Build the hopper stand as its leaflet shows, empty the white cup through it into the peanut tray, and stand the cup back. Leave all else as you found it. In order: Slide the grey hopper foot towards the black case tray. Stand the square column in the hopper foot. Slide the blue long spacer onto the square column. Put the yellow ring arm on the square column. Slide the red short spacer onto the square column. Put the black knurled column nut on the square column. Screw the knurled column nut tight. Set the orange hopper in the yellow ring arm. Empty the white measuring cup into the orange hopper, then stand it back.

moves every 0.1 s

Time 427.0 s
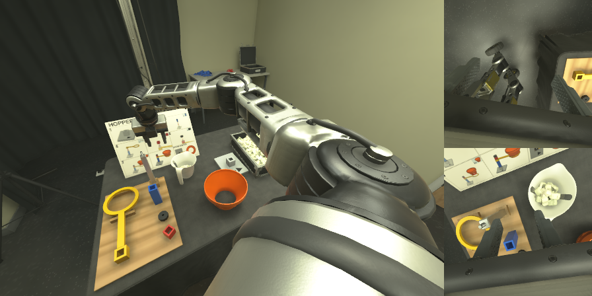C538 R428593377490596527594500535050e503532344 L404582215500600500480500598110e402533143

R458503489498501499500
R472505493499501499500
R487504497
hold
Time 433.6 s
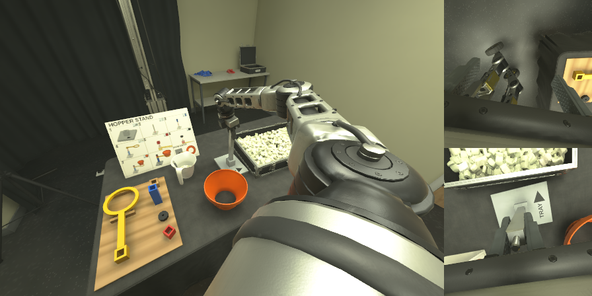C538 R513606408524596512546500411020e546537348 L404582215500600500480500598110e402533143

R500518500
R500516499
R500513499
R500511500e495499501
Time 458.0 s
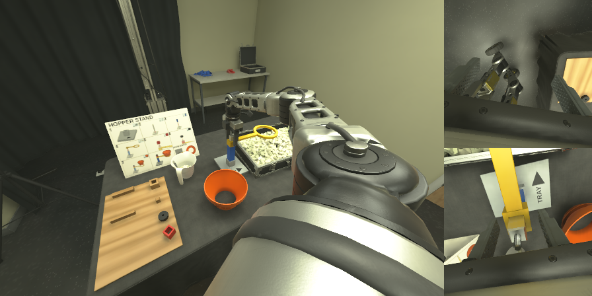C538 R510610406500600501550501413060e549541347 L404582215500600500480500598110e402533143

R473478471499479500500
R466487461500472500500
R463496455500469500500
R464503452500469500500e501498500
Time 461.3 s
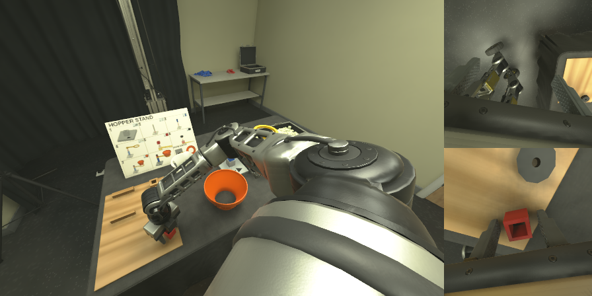C538 R449652313500600500549500587057e506563340 L404582215500600500480500598110e402533143

R500500500500500500460
R500500500500500500460
R500500500500500500460
R500500500500500500490
R500499500500500500490
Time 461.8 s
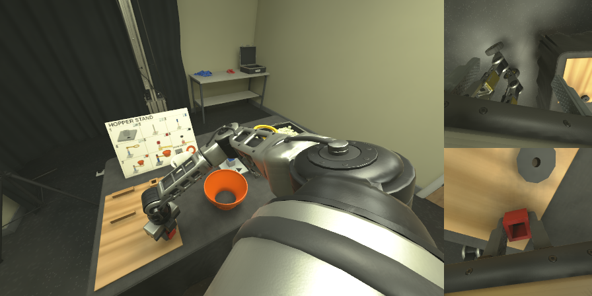C538 R449653313500600500549500587031e506563340 L404582215500600500480500598110e402533143

R500492500500500500490
R500485500
R500483500e500490504
R500486500e500490504
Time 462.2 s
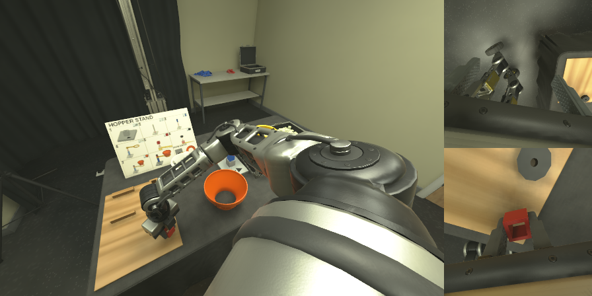C538 R449648313499600501549500587031e507560341 L404582215500600500480500598110e402533143

R500492500
R500497500
hold
hold
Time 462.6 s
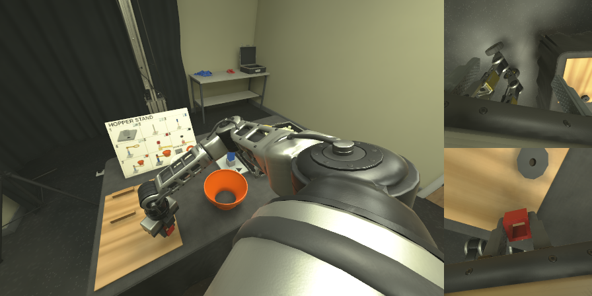C538 R449645313500600500549500587031e507559342 L404582215500600500480500598110e402533143

R503489506500502500500
R507477514500503500500
R512464523500505500500
R517458530500507499500
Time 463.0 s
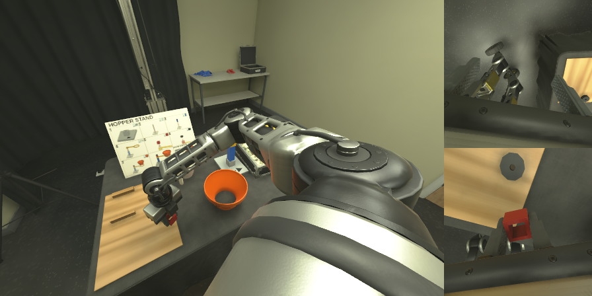C538 R452634320499600501554500584031e513554345 L404582215500600500480500598110e402533143

R519454535500508500500
R521455536500508500500
R523457538500508500500
R524459540500508499500
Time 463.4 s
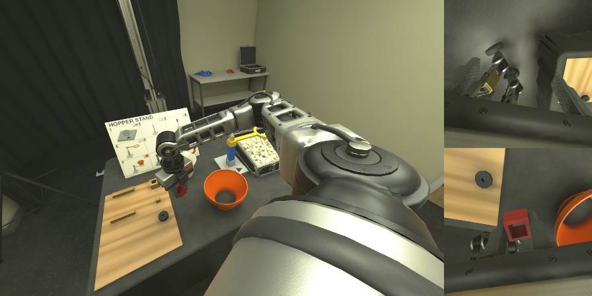C538 R462615336499600501564500577031e529543349 L404582215500600500480500598110e402533143

R526463542500508499500
R528466544500508500500e534482498
R530470546500508500500
R531474546500507500500
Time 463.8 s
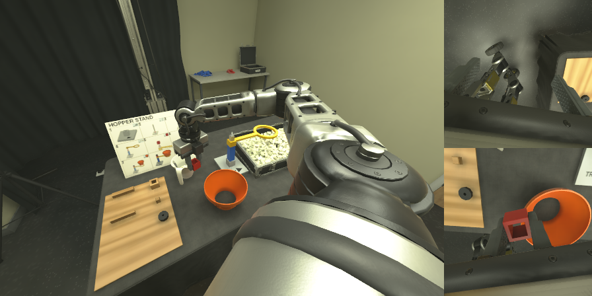C538 R474601355499600501572500569031e544536348 L404582215500600500480500598110e402533143

R532479548500508499500
R533482549501508500500
R535486550501508500500
R536490551501508500500
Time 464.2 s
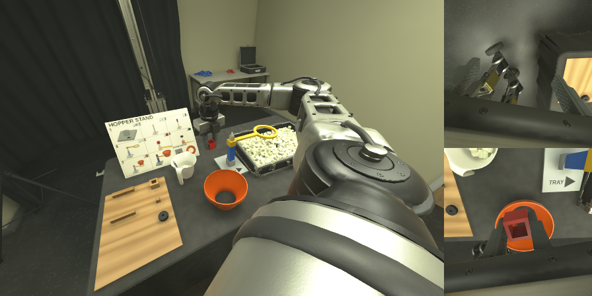C538 R489594376499600501580500560031e554535346 L404582215500600500480500598110e402533143

R536494551500508500500
R535497550501508500500
R535500549501508500500
R533502546501507500500
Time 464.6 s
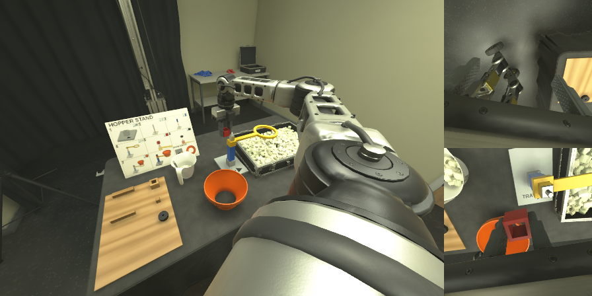C538 R504593397499600501586501551031e555535345 L404582215500600500480500598110e402533143

R526502537501505500500
R518502526501504499500
R509501513
R502501504
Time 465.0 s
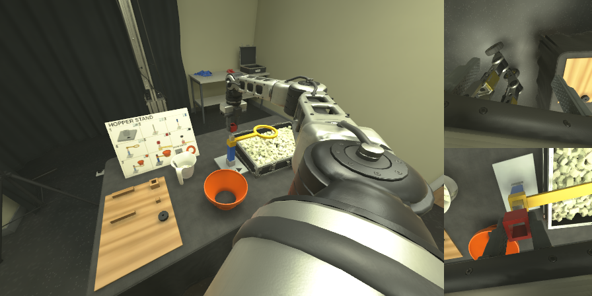C538 R511593407499600501589500546031e552535346 L404582215500600500480500598110e402533143

hold
hold
R500506501
R500511501e499499501
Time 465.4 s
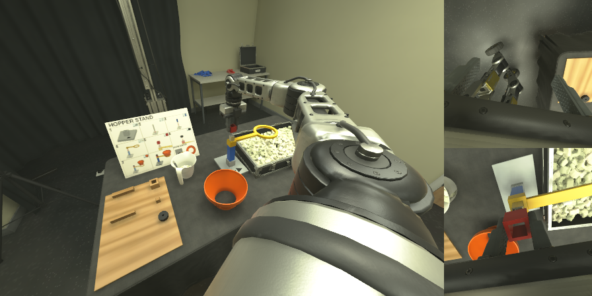C538 R511595407499600502589500547031e552536346 L404582215500600500480500598110e402533143

R500513501
R500510501
R500509500
R500508500
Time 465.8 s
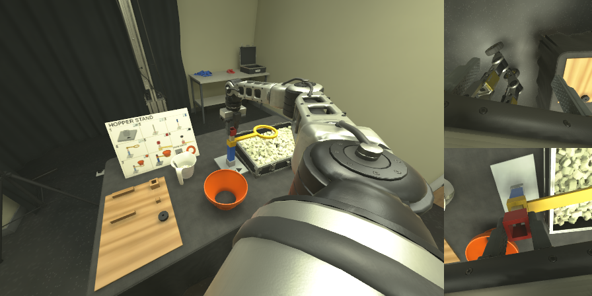C538 R511600407499600502589500546031e551536346 L404582215500600500480500598110e402533143

R500508500
R500509500
R500511500
R499515501
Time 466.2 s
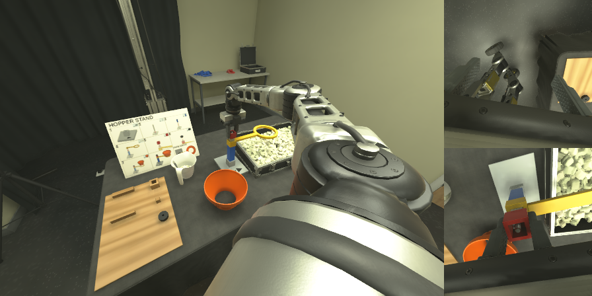C538 R511604407500600501589500546031e550537347 L404582215500600500480500598110e402533143

R499515501
R499513500
R499508500
hold
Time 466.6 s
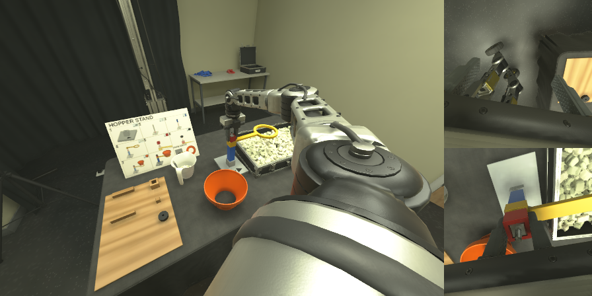C538 R511608407499600501589500546031e549539347 L404582215500600500480500598110e402533143

R500502501
hold
R500502501500500500525
hold
hold
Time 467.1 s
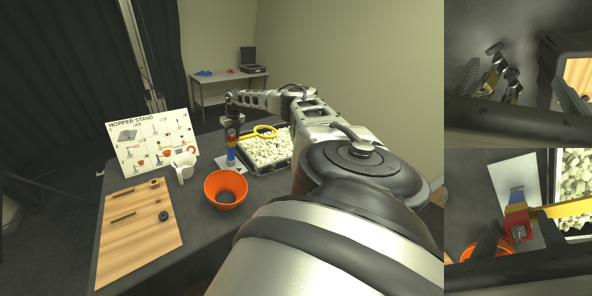C538 R511609407499600501589500546056e549539347 L404582215500600500480500598110e402533143

hold
hold
hold
hold
R500486499
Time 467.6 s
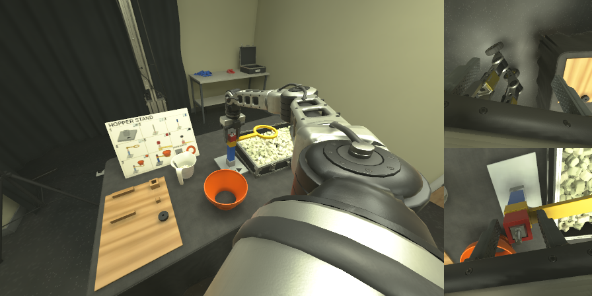C538 R511609407499600501589500546056e549539347 L404582215500600500480500598110e402533143

R499473496
R495464484
R490463469
R481470458
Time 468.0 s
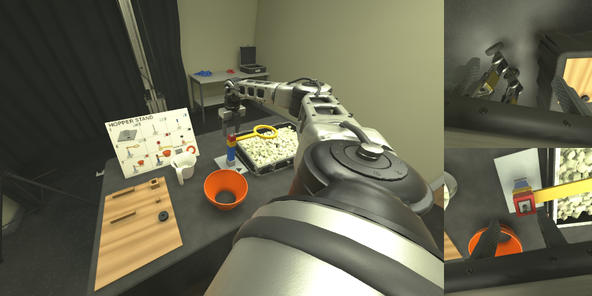C538 R509595400499600502589500546056e556535345 L404582215500600500480500598110e402533143

R471481452
R462495452500497500500
R458507455499494500503
R456517458499490500500e481501508
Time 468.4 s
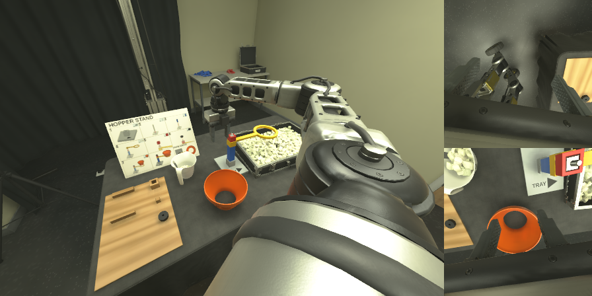C538 R494591381499600502587500550060e557535344 L404582215500600500480500598110e402533143

R455523460499487500500e474501510
R455526462499486500500
R456529464499486500500
R458531465499485500500
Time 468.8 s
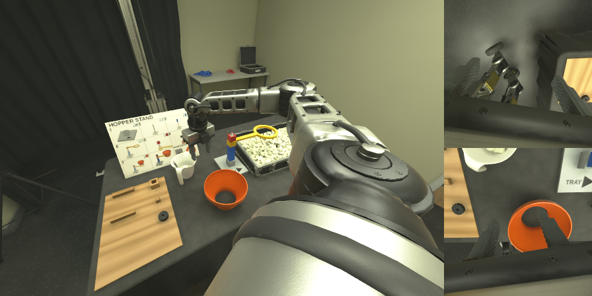C538 R475602365500600501575499566059e545537348 L404582215500600500480500598110e402533143

R459533466499485500500
R459534466500486500500
R460535466500487500500
R462535465500490500500e457515496
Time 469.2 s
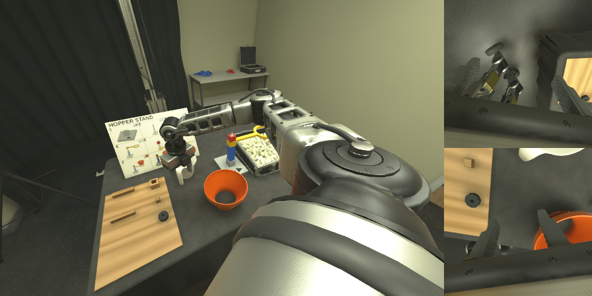C538 R457617350500600501560499580059e527543349 L404582215500600500480500598110e402533143

R463536465500492500500e458515493
R465535464500495501500
R468533465
R475526472
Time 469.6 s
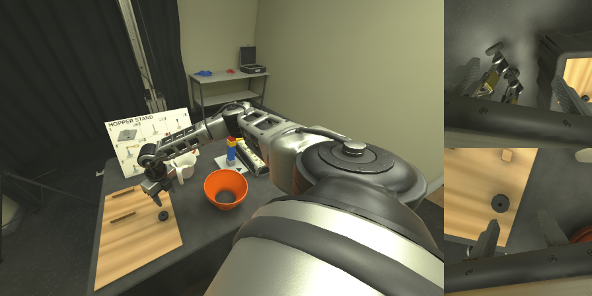C538 R442631335500600500553500585059e509550345 L404582215500600500480500598110e402533143

R484519481500500500500
R492509490
hold
R500500500
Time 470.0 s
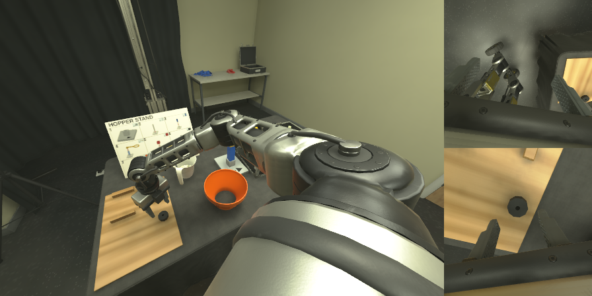C538 R438636329500600500553500585059e503554342 L404582215500600500480500598110e402533143

hold
R500502500
R500512500
R500523500500501500500
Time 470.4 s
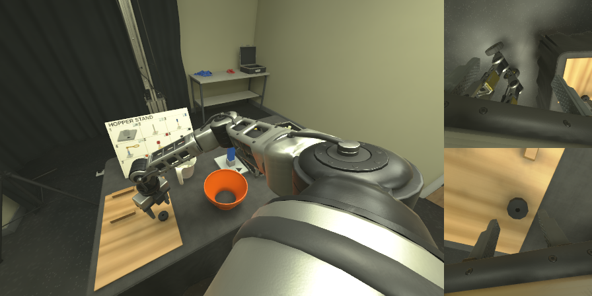C538 R438640329500600500553500585059e503555341 L404582215500600500480500598110e402533143

R500528500
R499528500500501500500
R500524500
R500517500
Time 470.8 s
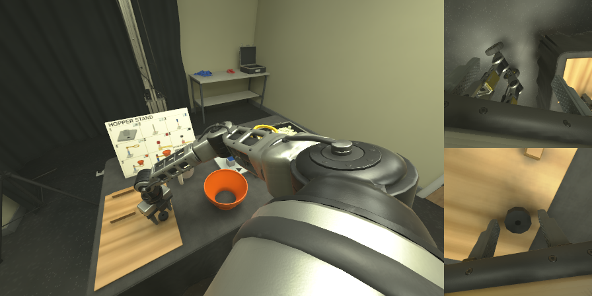C538 R438651329500600500554500584059e501561338 L404582215500600500480500598110e402533143

R500509500
R500503500
hold
R500500500500500500474
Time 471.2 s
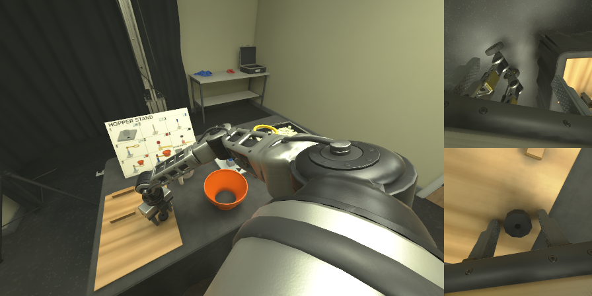C538 R438652329500600500554500584055e500562337 L404582215500600500480500598110e402533143

hold
hold
hold
R500498500500500501494
R500492500
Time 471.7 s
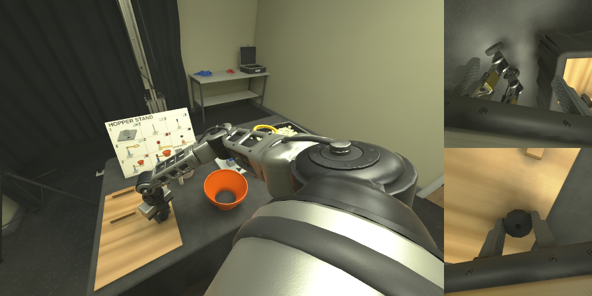C538 R438652329499600500554500584039e501562338 L404582215500600500480500598110e402533143

R500486500
R500484500
R500485500
R500491500
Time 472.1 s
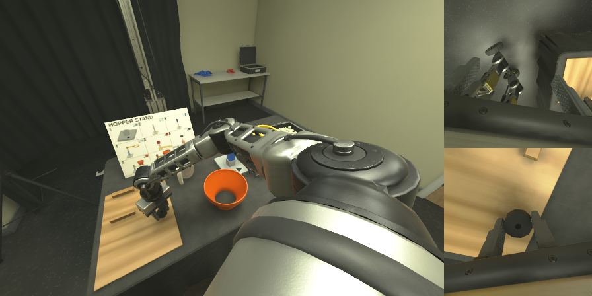C538 R438646329499600501554500584039e502559340 L404582215500600500480500598110e402533143

hold
hold
R503488506
R508475514
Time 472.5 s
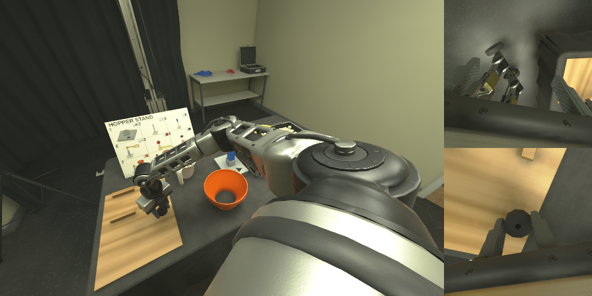C538 R439642331499600501554500584039e503558340 L404582215500600500480500598110e402533143

R517464525500499500500
R526460533499496499500
R531459538499486499500e537472515
R533460539500476500500
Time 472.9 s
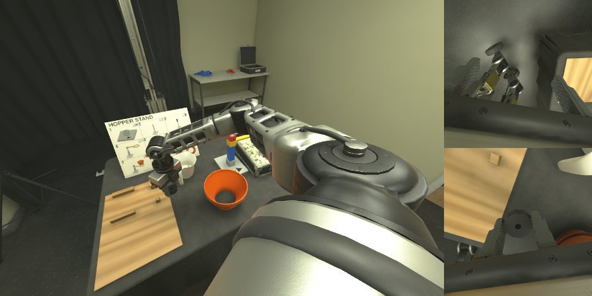C538 R450625345499600500542500591039e516548347 L404582215500600500480500598110e402533143

R536463539500468500500
R537465540500464499500
R537466541500462499500
R538467541500462500500
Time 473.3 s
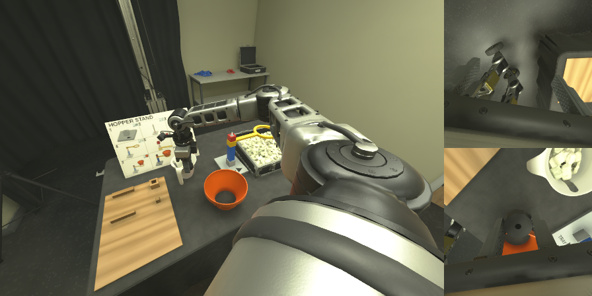C538 R466610362499600500490500600039e533540349 L404582215500600500480500598110e402533143

R540469542500461500500
R540471542500461500500
R541473543500461499500
R542474543500461499500
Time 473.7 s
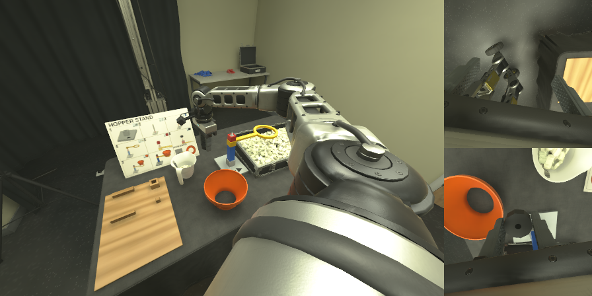C538 R483598381499600499438500579039e546536348 L404582215500600500480500598110e402533143

R543477543500461500500
R543481544500461500500
R544489544501462500500
R543497541501465500500e502497500
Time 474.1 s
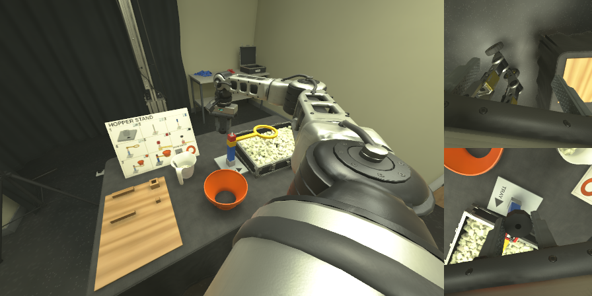C538 R502591399499600499406499534039e551535346 L404582215500600500480500598110e402533143

R535505532501474499500
R524510521501484499500
R512509510
R503503503500498500500
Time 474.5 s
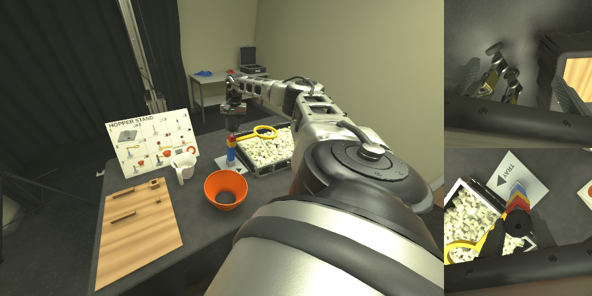C538 R511595407500600499401500515039e550535346 L404583215500600500480500598110e402533143

hold
R499500500
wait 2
R500501499
R499502499501500500500
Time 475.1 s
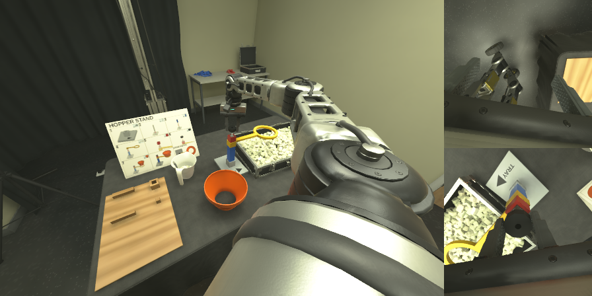C538 R511595407500600499401500515039e550536347 L404583215500600500480500598110e402533143

R500503499
R500504500
R500506500
R500508500
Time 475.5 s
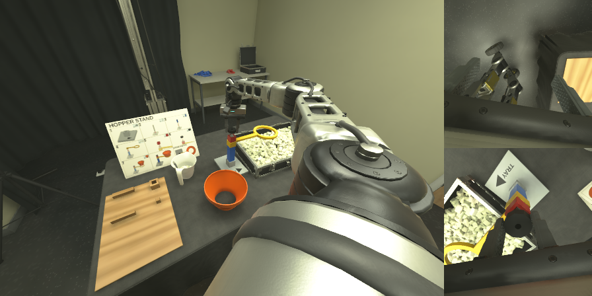C538 R511597407500600500401500515039e551536346 L404583215500600500480500598110e402533143

R500508500
R500508500
R500507500
R500506500
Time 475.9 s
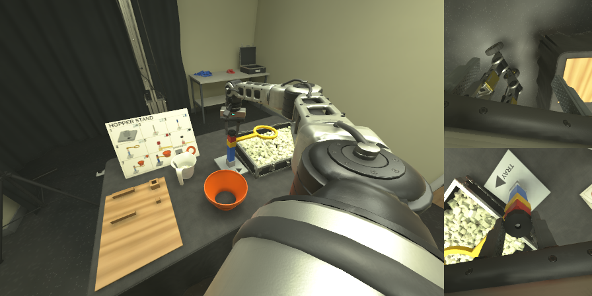C538 R511600406500600500401500515039e550537347 L404583215500600500480500598110e402533143

R500504500
hold
hold
R499502500500522500500
R499502500500544500500
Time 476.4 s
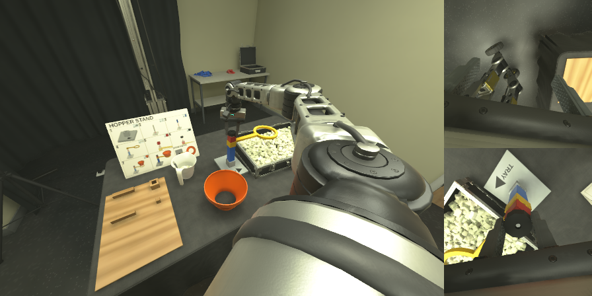C538 R511600407500600500403500526039e550537347 L404583215500600500480500598110e402533143

R499502500500553500500
R500502500500554500500
R500502500500555500500
R500502500499555500500
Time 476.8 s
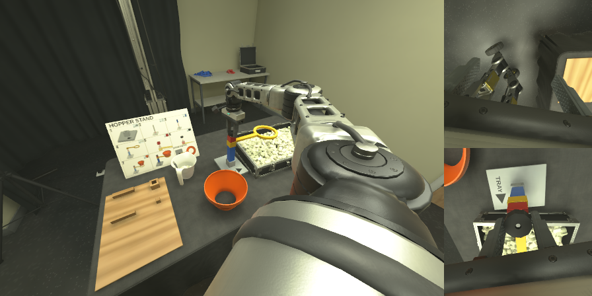C538 R511600407500600500450499587039e550537347 L404583215500600500480500598110e402533143

R500502500499555500500e499498501
R500502500500554500500
R500502500500554500500
R500502500499555500500
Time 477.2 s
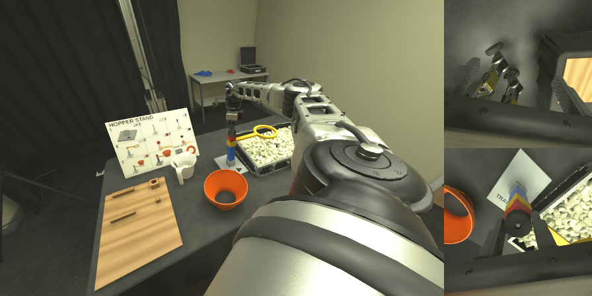C538 R511600407500600500527500596039e550536347 L404582215500600500480500598110e402533143

R500502499499555500500
R500502499500555500500
R500502499500555500500
R500502499499554500500e499498501
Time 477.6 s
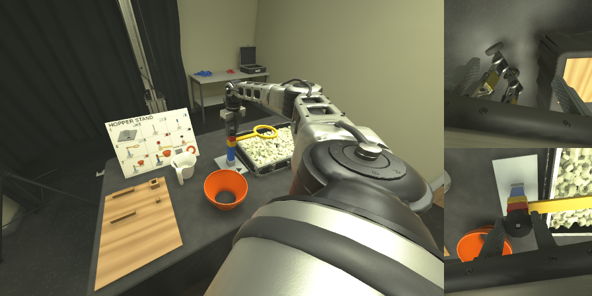C538 R511600407500600501588500548039e550537347 L404582215500600500480500598110e402533143

R499502499499554500500
R499502499499555500500
R499502499500555500500
R499502499500554500500
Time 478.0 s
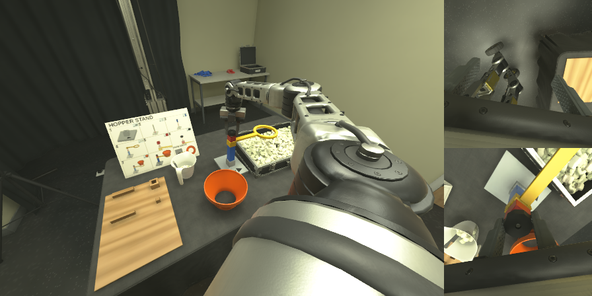C538 R511600407500600500596500471039e550536347 L404582215500600500480500598110e402533143

R499502499500554501500
R499502499499555501500
R499501499499555501500
R499501499500555500500e500497501
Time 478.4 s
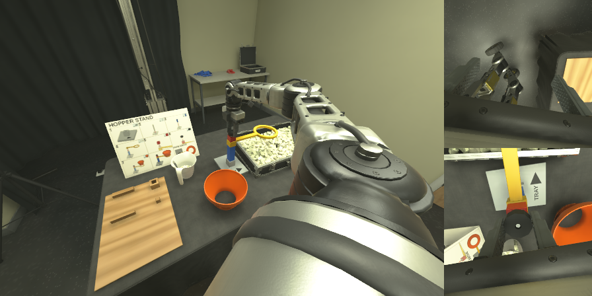C538 R511600407500600500546500411039e550536347 L404582215500600500480500598110e402533143

R498501499500554500500
R498501500500554500500
R499501500500554500500
R499501500500550500500
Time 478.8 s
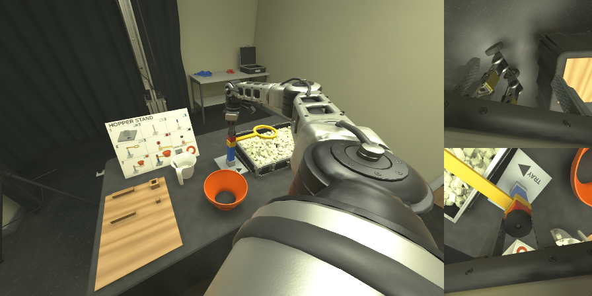C538 R511600407500600500468500405039e550536347 L404582215500600500480500598110e402533143

R499501500500532500500
hold
R499501500500502500500
hold
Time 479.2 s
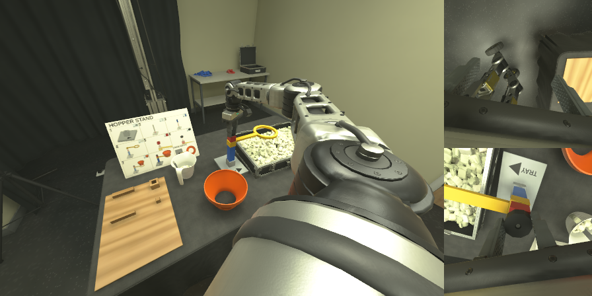C538 R511600407500600500443500418039e550536347 L404582215500600500480500598110e402533143

hold
R499501500500499500516
hold
R499501500
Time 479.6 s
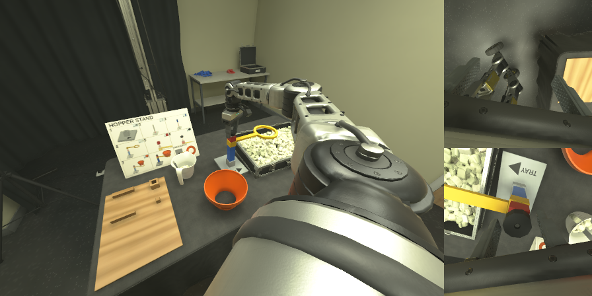C538 R511601406500600500443500418055e550536347 L404582215500600500480500598110e402533143

hold
R500500500500496500500
R500500500500478500500
R500500500500458500500
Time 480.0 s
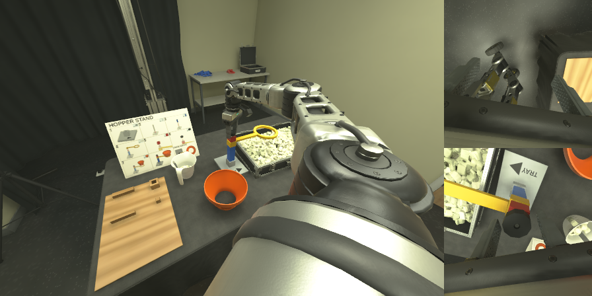C538 R511601406500600500454500411055e550536347 L404582215500600500480500598110e402533143

R500500500500447500500
R501500500500445500500
R501500500500445500500
R500500500500446500500e500497501
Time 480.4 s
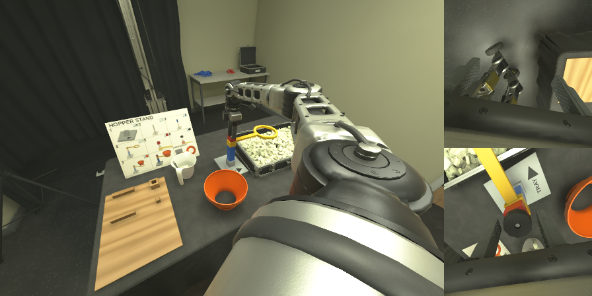C538 R511601407500600500531500405055e550537347 L404582215500600500480500598110e402533143

R500500500500446500500
R499499500500445500500
R500500500500445500500
R500501500500445500500
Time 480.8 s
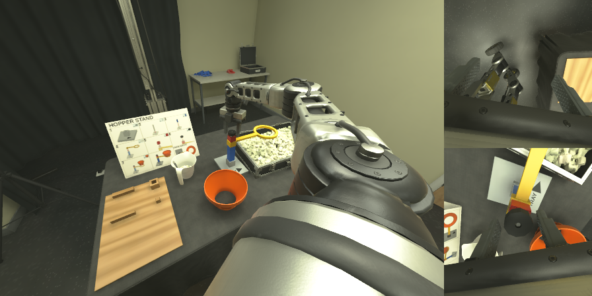C538 R511600406500600500590500457055e550536347 L404582215500600500480500598110e402533143

R500500500500445500500
R500500500500445500500
R500500500500446500500
R500500500500446500500
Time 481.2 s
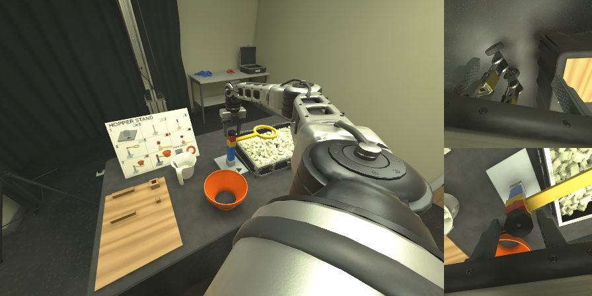C538 R511601406500600500594500535055e550537347 L404582215500600500480500598110e402533143

R500500500500445500500
R500500500500445500500e500498501
R500500501500445500500
R500500500500445501500
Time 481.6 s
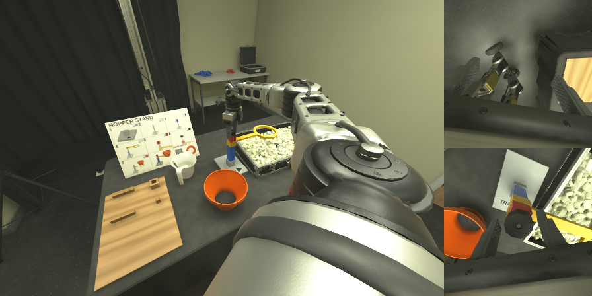C538 R511600407500600500539500592055e550536347 L404582215500600500480500598110e402533143

R500500500500446500500
R500500500500446500500
R500500500500445500500
R500500500500445500500
